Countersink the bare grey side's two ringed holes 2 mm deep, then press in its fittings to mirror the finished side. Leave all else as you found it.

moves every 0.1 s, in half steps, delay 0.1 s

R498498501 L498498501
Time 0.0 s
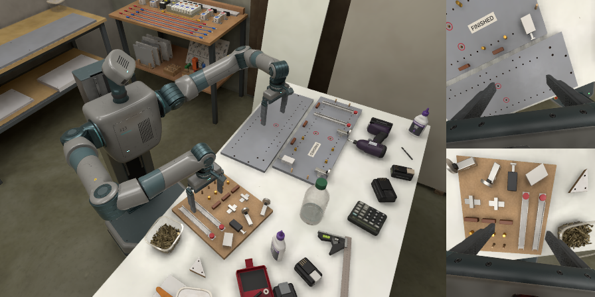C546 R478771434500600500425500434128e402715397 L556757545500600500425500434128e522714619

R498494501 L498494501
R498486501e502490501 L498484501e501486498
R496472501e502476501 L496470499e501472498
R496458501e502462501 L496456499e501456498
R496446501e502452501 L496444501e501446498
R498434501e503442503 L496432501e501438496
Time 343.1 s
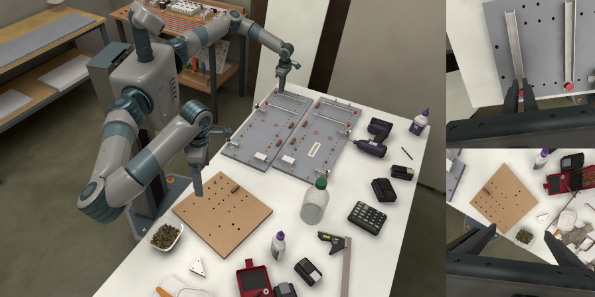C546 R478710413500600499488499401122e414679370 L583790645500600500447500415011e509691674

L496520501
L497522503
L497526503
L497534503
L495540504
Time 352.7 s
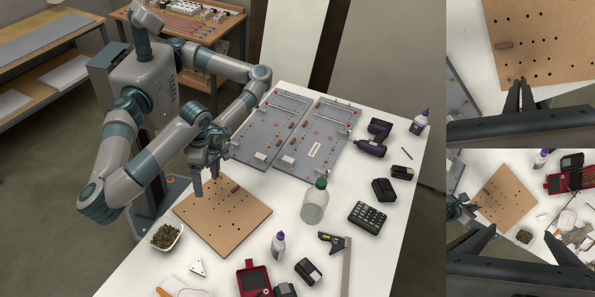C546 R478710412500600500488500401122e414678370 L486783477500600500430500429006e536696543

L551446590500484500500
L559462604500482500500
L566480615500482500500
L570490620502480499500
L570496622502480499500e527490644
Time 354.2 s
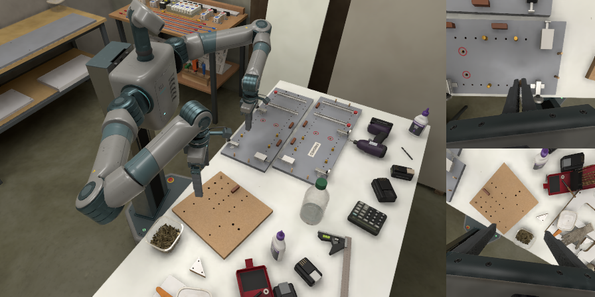C546 R478710413500600500488500401122e413678370 L528772546500600500463500407006e541684628

L573498623500482500500
L571498624502482499500e436500609
L570498622501480498500e438498592
L570498622501480498500e439498581
L572498621501480498500
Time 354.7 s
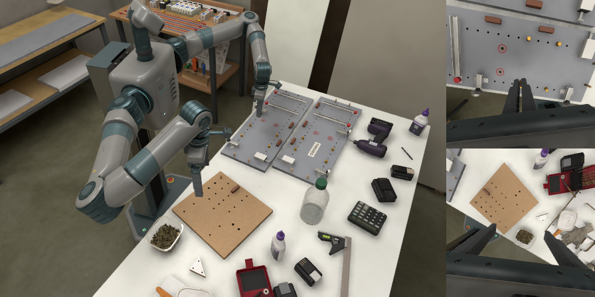C546 R478710413500600500488500401122e413678370 L543772572500600500476500403006e528685653

L572500621502482499500
L570500622500482500500
L570498622500482500500
L570498622501482498500e457500541
L572498621501482498500
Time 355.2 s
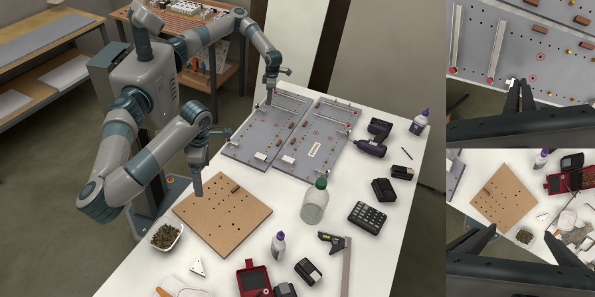C546 R478710413500600500488500401122e413678370 L559772598499600499490499401006e515686668

L572498621501480498500
L572498621502480499500
L570498620502480499500
L570500620502482499500
L569504618501482498500e503500497
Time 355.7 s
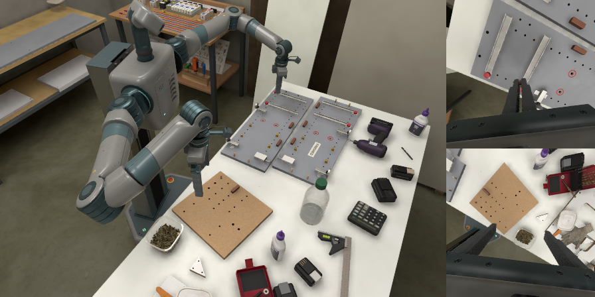C546 R478710413500600499488499401122e414678370 L576772626499600500505500400006e508687674

L566518613501482498500
L561534604501482498500
L550552586501484498500
L542564569501486498500
L527562547501488498500
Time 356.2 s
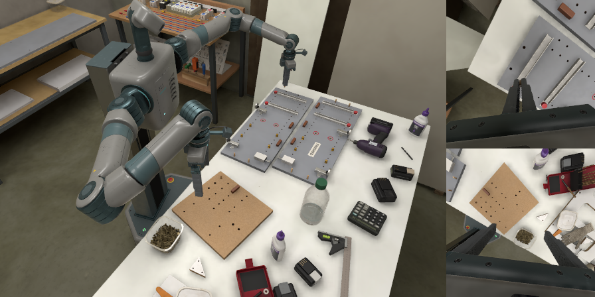C546 R478710413500600499488499401122e413678370 L588777647500600499517499401006e510689673

L516552529
L508530514
hold
hold
L498498499
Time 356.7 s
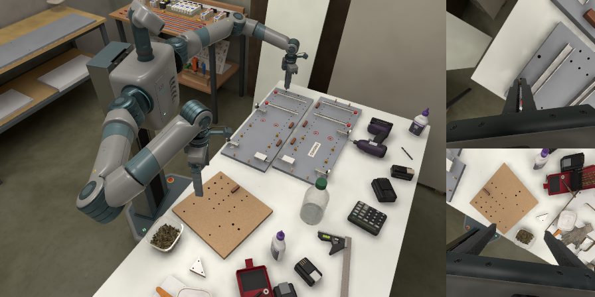C546 R478710413500600499488499401122e413678370 L593787653500600500522500402006e513693670

hold
hold
hold
L498498499
L497498497
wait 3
L499502498
L499508498
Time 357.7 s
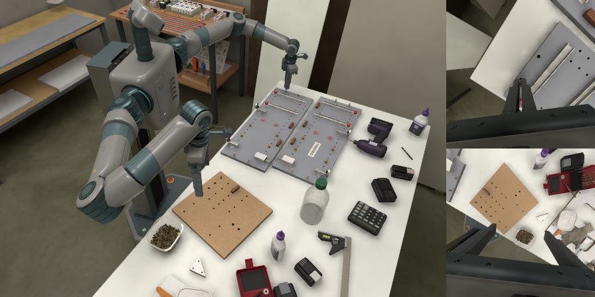C546 R478710413500600499488499401122e413678370 L593787653500600500522500402006e513693670

L499510498
L498510499
L498508501
L496508501
L498510501
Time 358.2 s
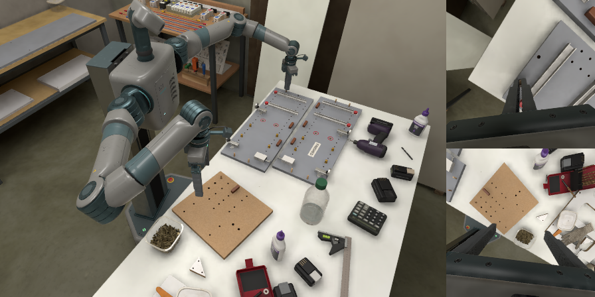C546 R478710413500600499488499401122e413678370 L593790653501600500522500402006e514694670

L498512501
hold
hold
hold
L498508501
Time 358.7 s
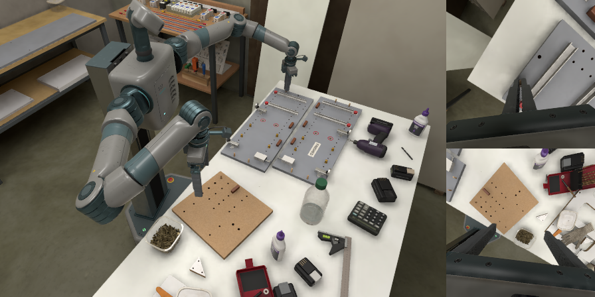C546 R478710413500600500488500401122e414678370 L593791653501600500522500402006e514694669

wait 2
L498518501
L496526501
L497532503
L497532503
L499524502
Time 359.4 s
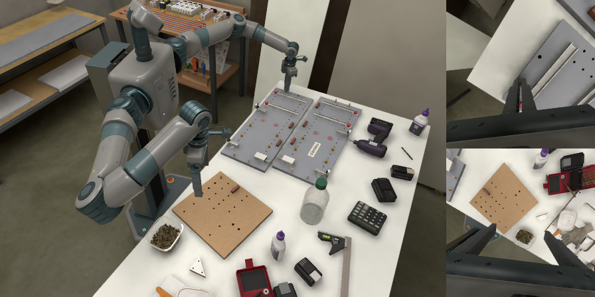C546 R477710412500600500488500401122e414678370 L593791653501600500522500403006e514695669

L498514501e509496494
L498508501e505498496
L498502501e507494496
Le505498496
L498500501500500500500
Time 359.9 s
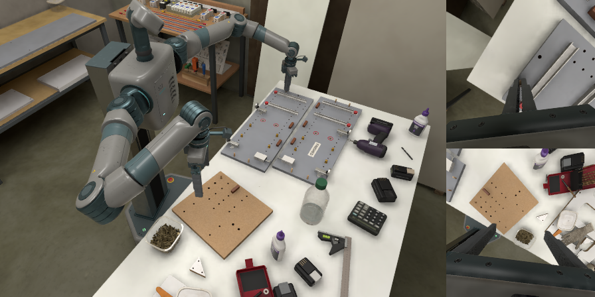C546 R478710413500600500488500401122e414678370 L593791653500600500522500402006e514694669

hold
hold
hold
L498500501500500500510
hold
hold
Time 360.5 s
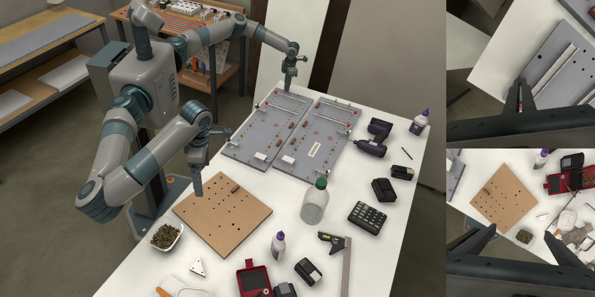C546 R478710413500600499488499401122e413677370 L593792653500600500522500402016e515693669

L499498498
hold
hold
L498484499
L498470501
L498458501
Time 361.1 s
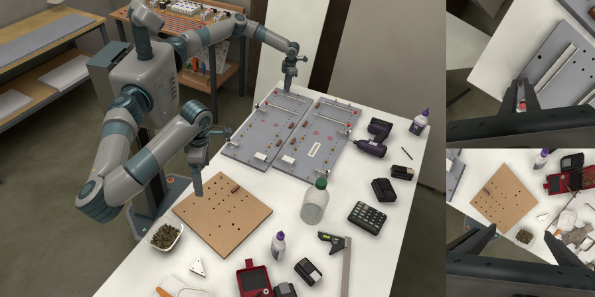C546 R478710413500600499488499401122e413677370 L593790653500600500522500402016e514693669

L498456501
L496468499
L498482499
hold
hold
